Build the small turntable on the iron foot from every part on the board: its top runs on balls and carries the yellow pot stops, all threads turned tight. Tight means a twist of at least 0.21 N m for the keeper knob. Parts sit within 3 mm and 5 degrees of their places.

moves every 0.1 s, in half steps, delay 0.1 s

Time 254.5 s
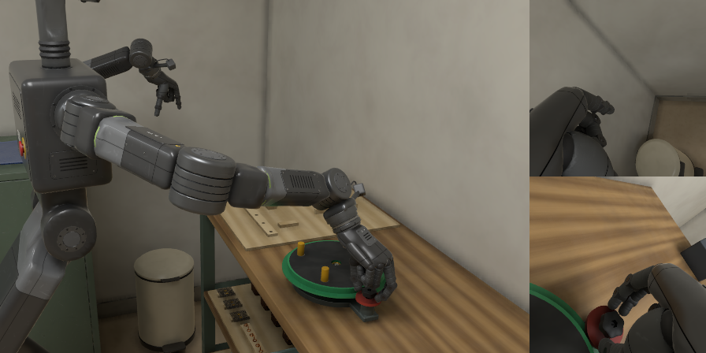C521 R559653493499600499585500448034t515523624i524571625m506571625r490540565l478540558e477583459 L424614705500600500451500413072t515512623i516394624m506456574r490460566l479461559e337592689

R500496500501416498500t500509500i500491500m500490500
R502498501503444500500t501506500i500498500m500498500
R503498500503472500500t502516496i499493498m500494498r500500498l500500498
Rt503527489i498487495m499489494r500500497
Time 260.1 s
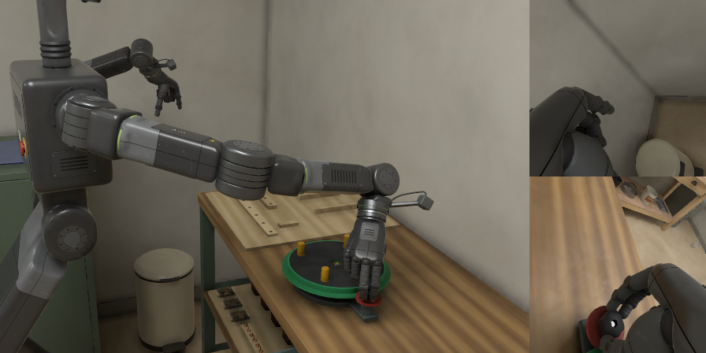C521 R559653493500600500477500403026t514526624i524567625m506568625r490541558l478541553e494589488 L424614706500600500451500413072t515512623i516394624m506456574r490460566l479461559e337592689

R498498499500398500500t500496500i500503500l500500503
R497498500500398500500t500499500r500499503l500500503
R498498499501398498500r500500502
R499498502501398498500r500500502l500500502
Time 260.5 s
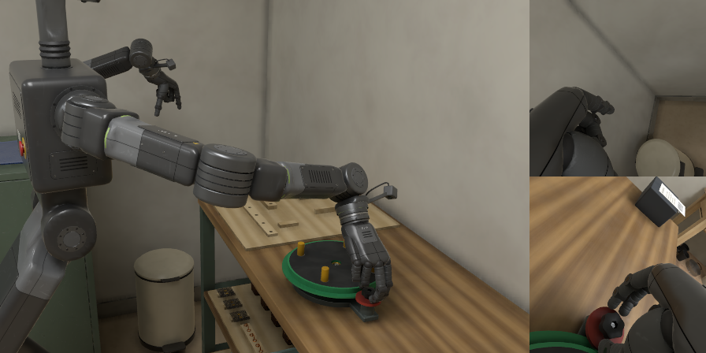C521 R559653492500600499545500411034t515522624i524571625m506571625r491539562l478540556e486585470 L424614705500600500451500413072t515512623i516394624m506456574r490460566l479461559e337592689

R500498500500398500500r499501503l501499503
R500498500500398500500
R498498499502400501500t500503500i500498500m500499500
R500498500503414500500t500508500i500493500m500493500r500500501
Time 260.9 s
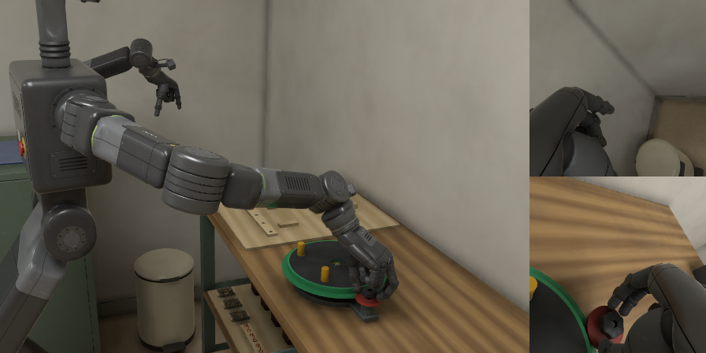C521 R559653493500600499593500462034t515522624i524571625m506571625r490540565l479539559e475582457 L424614705500600500451500413072t515512623i516394624m506456574r490460566l479461559e337592689

R503498500501434498500t500512500i500489500m500489500
R503498500501462498500t500511500i500489500m500489500
Rt501505498i499498499m500500499
Rt502519493i498493497m500496497r500501498l500500498
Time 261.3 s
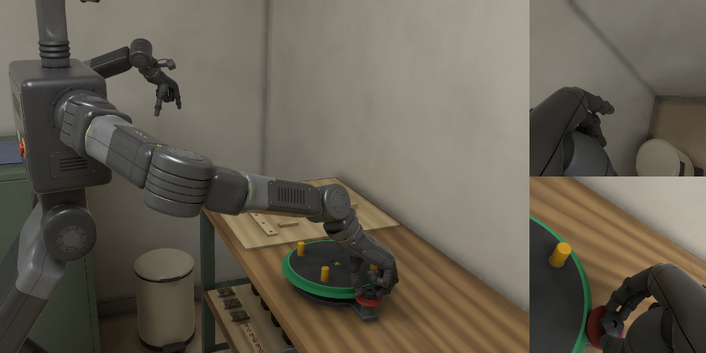C521 R559653493500600499600500509022t515527625i525564626m506564626r490540566l479539560e470581452 L424614705500600500451500413072t515512623i516394624m506456574r490460566l479461559e337592689

R500500500500500500500t503531487i497487495m500490494r500500497
Rt504533486i497484494m500487494r500500497l501500497
Rt504534486i497482494m500485494r500500497
R502496501500512500500t504533486r500500497l501501497
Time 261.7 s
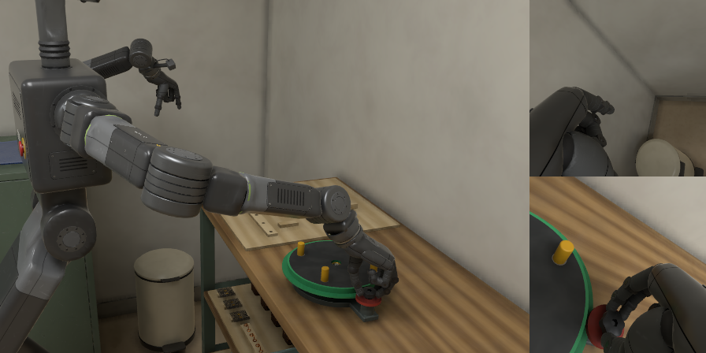C521 R559653492500600500599500510020t515530624i524565625m506565624r490540564l479539558e470581452 L424614705500600500451500413072t515512623i516394624m506456574r490460566l479461559e337592689

R502496501500532500500r500500497
R502498501500548500500m499486494r500500497l500500498
R502496501500556500500r500501497l500500498
R502496501500554500500e522500521
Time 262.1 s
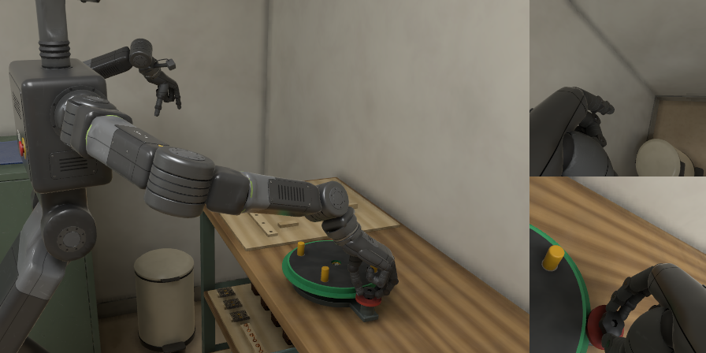C521 R559653493500600500600500492020t513529624i524564625m507564624r490540560l479540555e471581453 L424614705500600500451500413072t515512623i516394624m506456574r490460566l479461559e337592689

R502498501500550500500r500501498l500501498
R500498500500548500500
R501498498500548500500t509534485r500501498l500501498
R501498498499546502500
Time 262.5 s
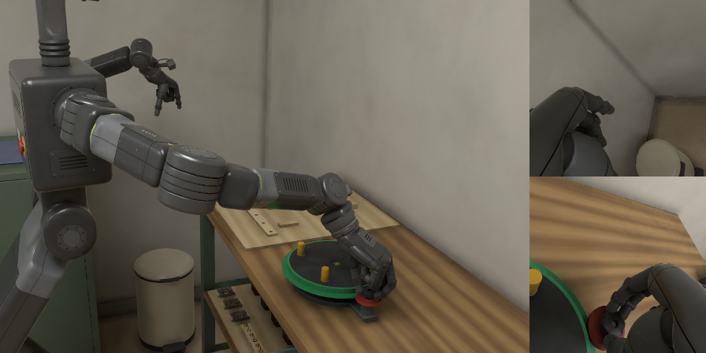C521 R559653493500600500591500458020t511529624i524563625m507565625r490541557l478541552e475582457 L424614705500600500451500413072t515512623i516394624m506456574r490460566l479461559e337592688

R501498498499546502500
R498498499500540500500t511534485m499485493r499502499
R500496497500530500500
R500498497500520500500
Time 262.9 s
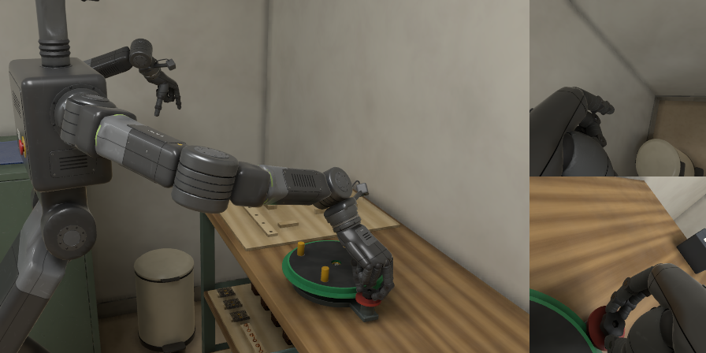C521 R559653493500600500574500432020t510529624i524563625m507565625r490542556l478541551e480584462 L424614706500600500451500413072t515512623i516394624m506456574r490460566l479461559e337592688

R500498497499518502500
R498498499500500500500t513534485i497485494m499484493
hold
hold
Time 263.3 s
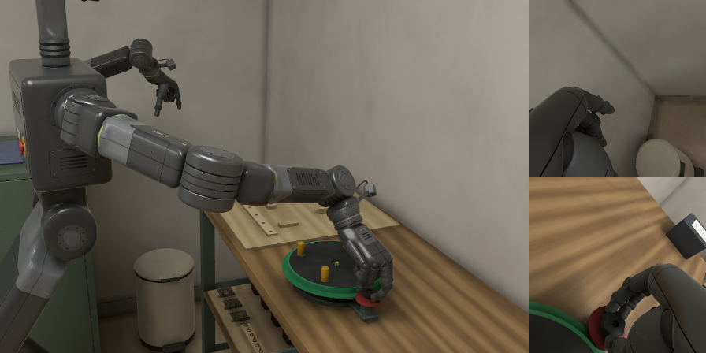C521 R559653493500600500567500426020t510529624i524563625m507565625r490543556l478541551e481584464 L424614706500600500451500413072t515512623i516394624m506456574r490460566l479461559e337592688

Rt513534485i497484494
hold
hold
R500498500500510500500t514534485m498484493
R500498500500522500500
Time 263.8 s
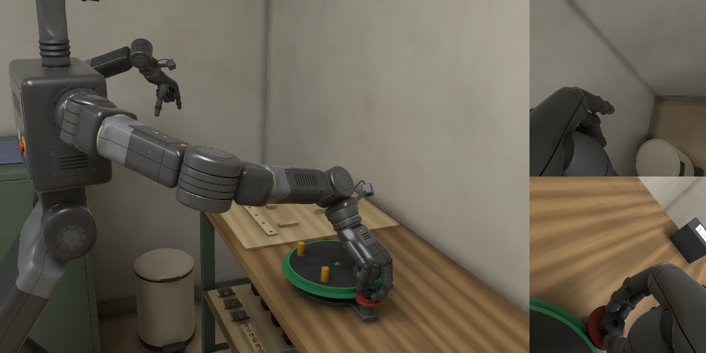C521 R559653493500600500569500428020t511529624i524563625m507565625r490543556l478541551e481584463 L424614706500600500451500413072t515512623i516394624m506456574r490460566l479461559e337592688

R500498500500532500500
R500498500500536500500
R500498500500536500500
R498498499500536500500t515535484
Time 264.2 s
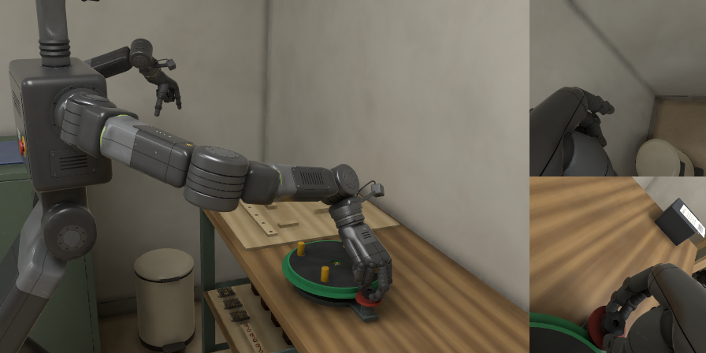C521 R559653493501600500553500415019t515530624i524563625m505565625r490543556l478541551e484585467 L424614706500600500451500413072t515512623i516394624m506456574r490460566l479461559e337592688

R494498498500526500500t506532485
R494498498
hold
R496496499500500500500t505531486m500482492
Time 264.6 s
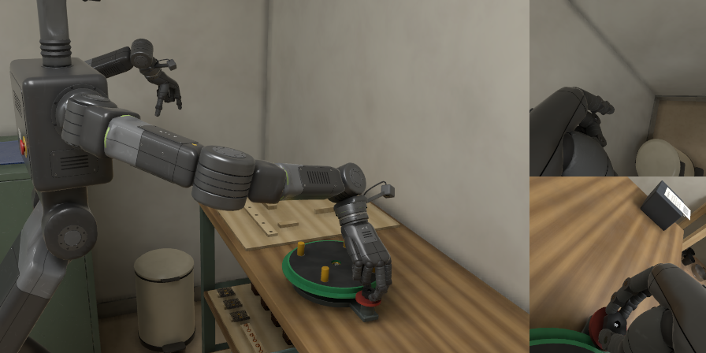C521 R560653493501600500541500409018t519531624i524562625m505566625r490543556l478541551e486586471 L424614706500600500451500413072t515512623i516394624m506456574r490460566l479461559e337592688

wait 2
Rt504531486i498486495
hold
R496496499500502500500
R496496499500510500500t503531487
R496496499500518500500
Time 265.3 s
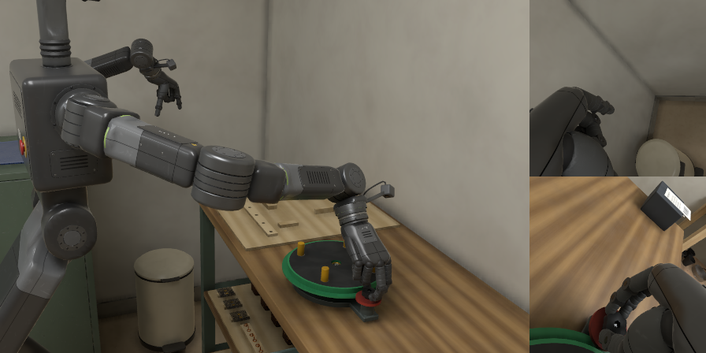C521 R560653493501600500541500409018t518531624i524562625m506566625r490543556l478541551e486586471 L424614706500600500451500413072t515512623i516394624m506456574r490460566l479461559e337592688

R496496499500522500500
R496498499500524500500
R496498499500526500500
R494498498500526500500t506532486i497489495m499480491
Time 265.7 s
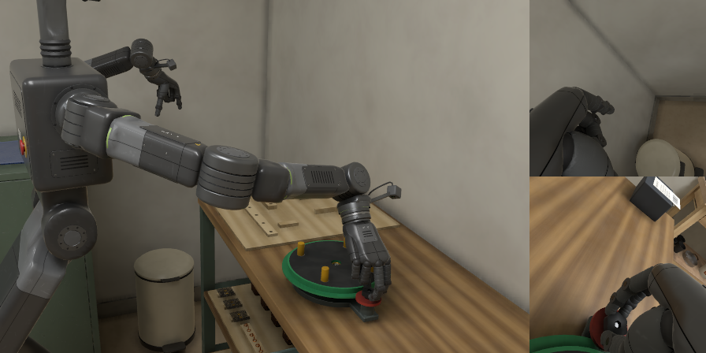C521 R560653493501600500529500404018t515531624i524561625m506567625r490543556l478541551e488587474 L424614706500600500451500413072t515512623i516394624m506456574r490460566l479461559e337592688

hold
R493498499500508500500
hold
R496496499500500500500
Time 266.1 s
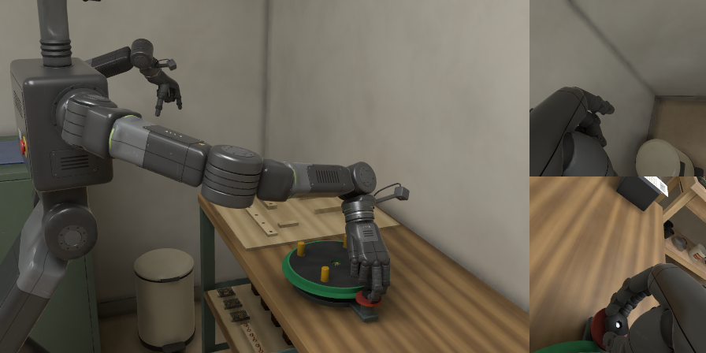C521 R560653493502600500518500402018t513531624i523561624m506568625r490543556l478541551e489587477 L424614706500600500451500413072t515512623i516394624m506456574r490460566l479461559e337592688

hold
hold
hold
hold
R497496500500500500500
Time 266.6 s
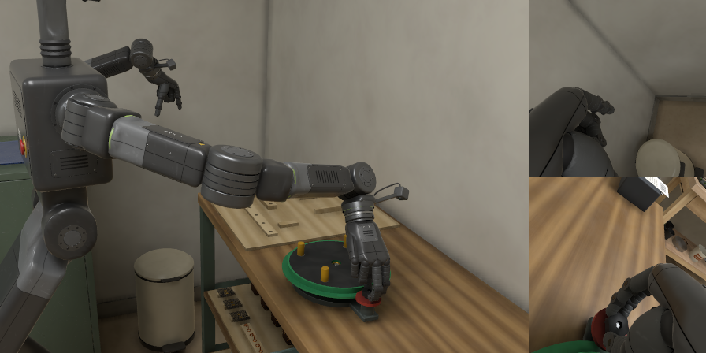C521 R560653493502600500519500402018t513531624i523560624m505568625r490543556l478541551e489587477 L424614706500600500451500413072t515512623i516394624m506456574r490460566l479461559e337592688

hold
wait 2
R497498500500500500500t510532486i499489496
hold
hold
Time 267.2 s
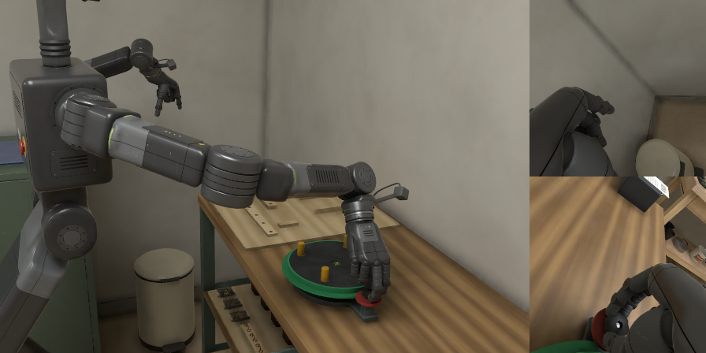C521 R561653494502600500520499402018t513531624i523560624m505568625r490543556l478541551e489587477 L424614706500600500451500413072t515512623i516394624m506456574r490460566l479461559e337592688

hold
R498498499500500500500t509530488i498491497
R498496499500492500500t505515496i499496499m500490497
R496496499501484498500t499500500i500501500m500500501
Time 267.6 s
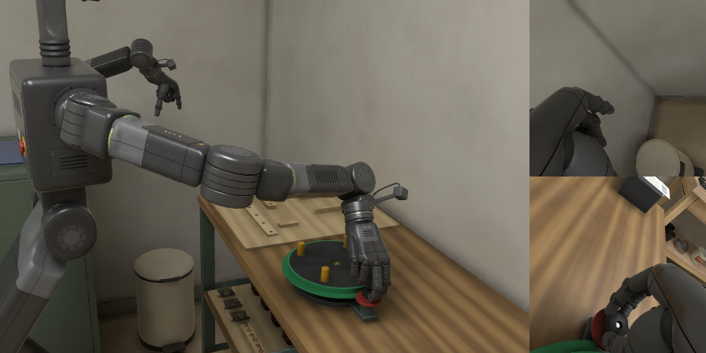C521 R560653493502600500521499402018t513531624i524560624m505568625r490543556l478541551e489587477 L424614706500600500451500413072t515512623i516394624m506456574r490460566l479461559e337592688

R496496499501486498500t500499500m500501500
Rt500499500i500501500m500502500
Rt500499499i500502499m500502499
Rt500498500i500503500m500503500
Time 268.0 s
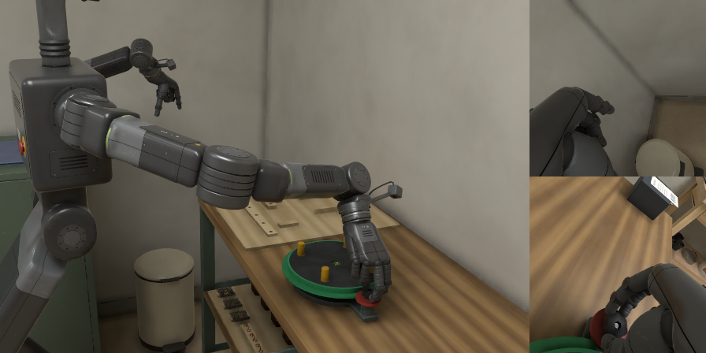C521 R560653493502600500529500404023t514528624i525562624m505570626r490543556l478541551e488587474 L424614705500600500451500413072t515512623i516394624m506456574r490460566l479461559e337592688

Rt501491500i500510501m500507500r500499502l501498502
R500498500500494500500t501492500i499510501m500504500r500498506l501498505
R500500500500462500500t501495500i499507501m501501500r500498504l501498505
R500496500500434500500m501498500r500497504
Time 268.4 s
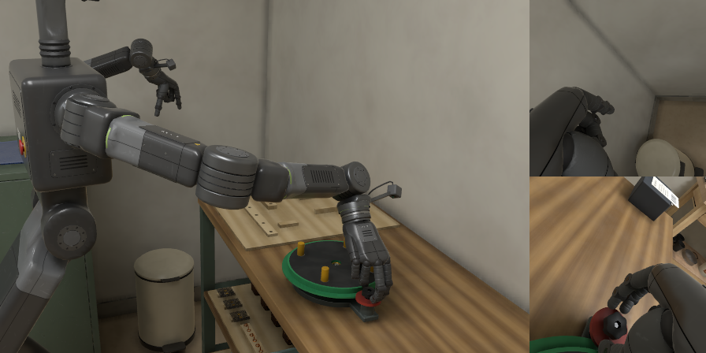C521 R560653494502600500532500405038t514521624i524572625m506575625r490541560l479539554e488587474 L424614706500600500451500413072t515512623i516394624m506456574r490460566l479461559e337592688

R497482497500440500500r500498504l500500502
R497464497500464500500t500496501i500503500m500502500l500500502
R498446499500476500500t500491501i500508500m500508500
R497434500500476500500t500488500i500512500m500512500r500501502l500500502
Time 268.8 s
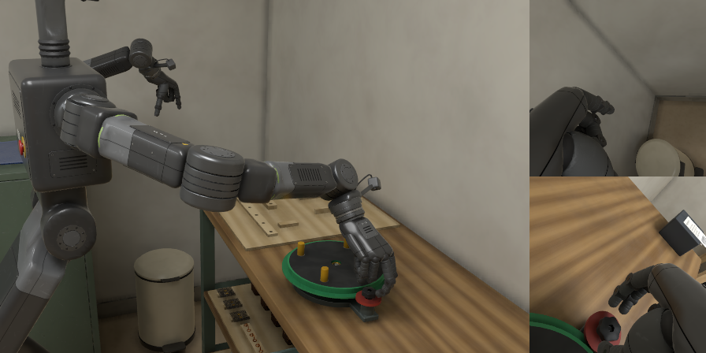C521 R560648493502600501563499422041t515518624i524575625m506575625r490539564l478539557e482584465 L424614705500600500451500413072t515512623i516394624m506456574r490460566l479461559e337592688

R484422494500474500500m500510500
R468416489499474502500
R450420479499472502500i500502500
R439432476499472502500r500500501
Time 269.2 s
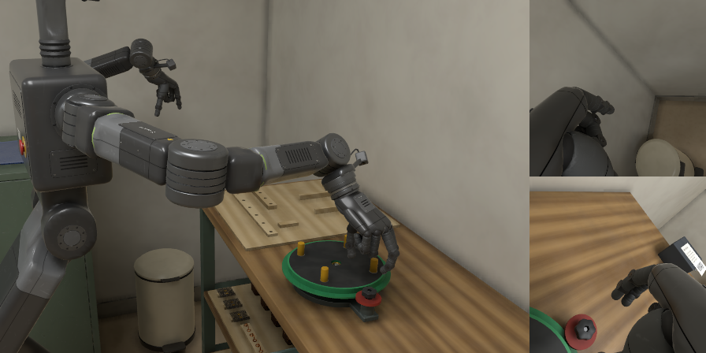C521 R556633492501600500576499435063t515508624i524586626m506586625r490540565l478539559e477579458 L424614706500600500451500413072t515512623i516394624m506456574r490460566l479461559e337592688

R439446476500472500500
R448456481500472500500
R460466485500474503500
R471474489500478503500
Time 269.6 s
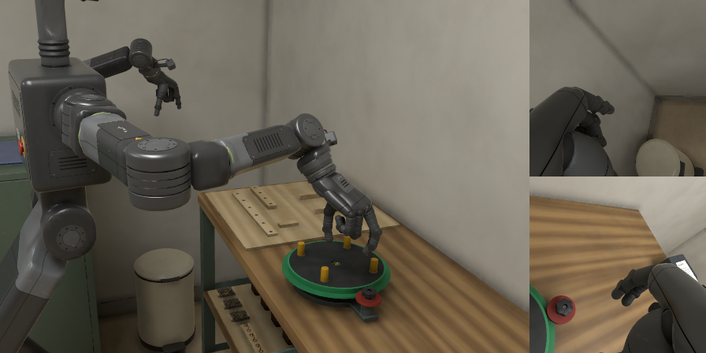C521 R544623487501600500587499451064t515508624i524586626m506586625r490540566l478539559e464576447 L424614705500600500451500413072t515512623i516394624m506456574r490460566l479461559e337592688

R484484494500486503500
hold
hold
hold
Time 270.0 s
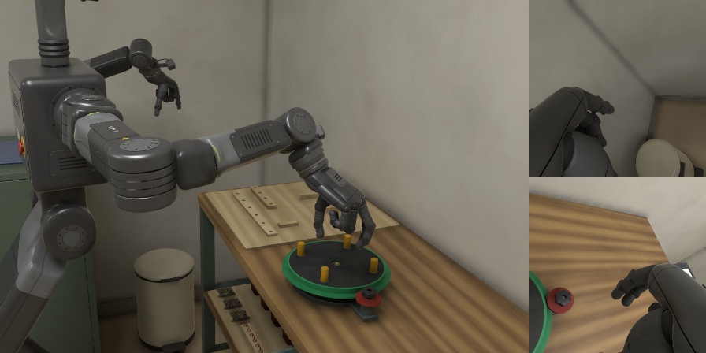C521 R541620486500600500591500459064t515508624i524586626m506586625r490540566l478539559e459575444 L424614705500600500451500413072t515512623i516394624m506456574r490460566l479461559e337592688

hold
hold
hold
hold
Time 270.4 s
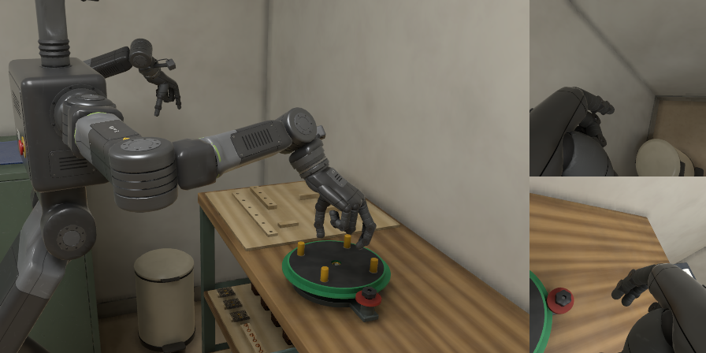C521 R541620486500600500591500459064t515508624i524586626m506586625r490540566l478539559e459575444 L424614705500600500451500413072t515512623i516394624m506456574r490460566l479461559e337592688

hold
hold
hold
hold
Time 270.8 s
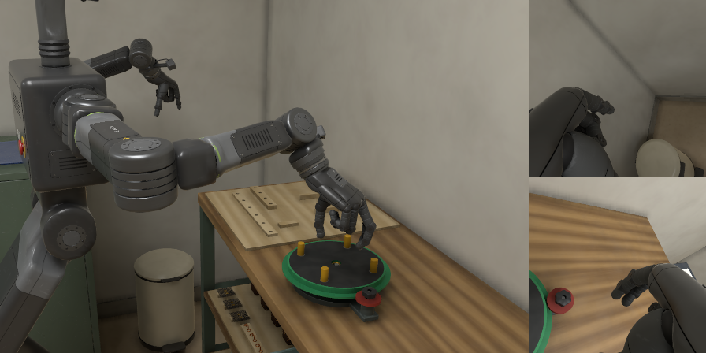C521 R541620486500600500591500459064t515508624i524586626m506586625r490540566l478539559e459575444 L424614705500600500451500413072t515512623i516394624m506456574r490460566l479461559e337592688

done
